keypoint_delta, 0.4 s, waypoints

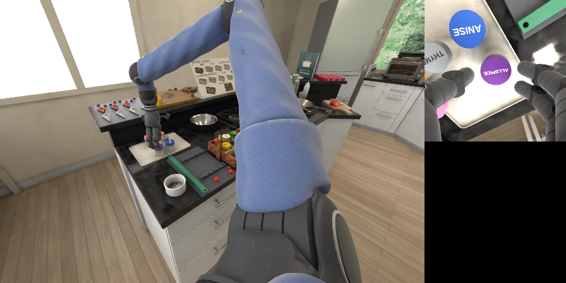R -293 458 747, -1 100 0, 7 0 -100, 57, tips 0 -40 176, 15 40 179, -15 40 179. Base. Head -59 31. Camera 544, 0 52 85, 100 0 0

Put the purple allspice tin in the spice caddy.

R500511501501500487499500512t500507500i500493499m500493499 B500500500
